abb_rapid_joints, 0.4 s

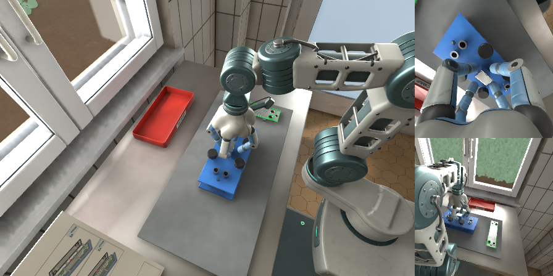R joints 14 -28 -9 116 0 74 -80, 491 25 1026, 0 0 -100, -6 100 0, 43, tips 0 -31 157, 31 0 157, 0 32 157, -31 0 157. Torso joints 557. Base. Camera 380 379 1570, 27 -52 -81, -89 -45 -2
MoveAbsJ [14.1,-27.8,-9.4,115.7,0.1,73.6,-79.9], vmax, fine, tool0;
g_MoveTo 43.4;
Set_thumb [0.0,-30.9,157.1];
Set_index [30.8,0.0,156.9];
Set_middle [0.0,31.5,157.4];
Set_ring [-31.1,0.0,157.2];
Set_torso [557.3];
Set_base [0.0,0.0,0.0];

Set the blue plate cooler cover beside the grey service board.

MoveAbsJ [14.2,-27.9,-9.0,117.5,0.1,71.3,-79.9], vmax, fine, tool0;
g_MoveTo 43.5;
Set_thumb [0.0,-30.8,156.8];
Set_index [30.5,0.0,157.0];
Set_middle [0.0,31.6,157.3];
Set_ring [-31.5,0.0,157.3];
Set_base [0.1,0.0,0.0];
